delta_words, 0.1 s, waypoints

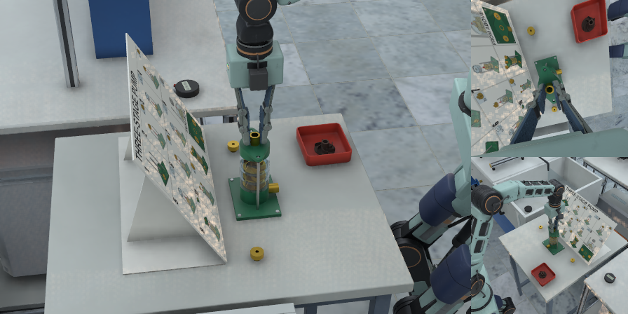R 32 892 1202, 1 100 0, 99 -1 14, 19. Base. Camera 1059, 0 62 78, 100 0 0

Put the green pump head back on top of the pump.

R down 12 ccw 1 tipleft 1 close 11 B500500500
